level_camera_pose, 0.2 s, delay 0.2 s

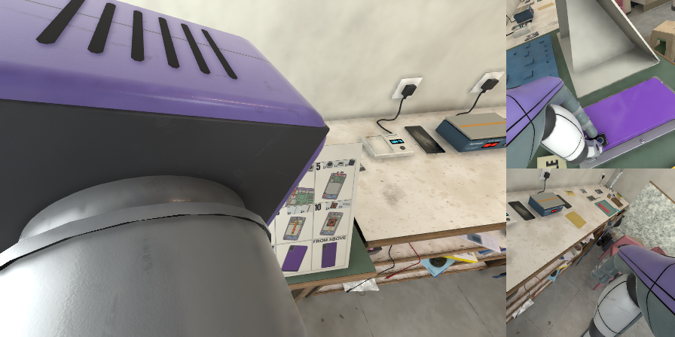R 292 131 16, 0 100 0, 94 0 34, 96, tips 15 -12 123, 21 106 124, 4 106 125, -13 107 122. L -328 485 250, -2 96 -26, -99 -5 -12, 0, tips 15 -35 125, 16 -58 126, 6 -44 74, -10 -40 66. Base. Head 70 50. Camera 1385, 0 76 65, 100 0 0
R573533254500600500594500534096t500500500i500500500m500500500r500500500 L418621313498596474401495488000t500500500i500500500m500500500r500500500 B500500500 E500500

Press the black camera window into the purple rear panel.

L416621310487595473402483487001t500499500
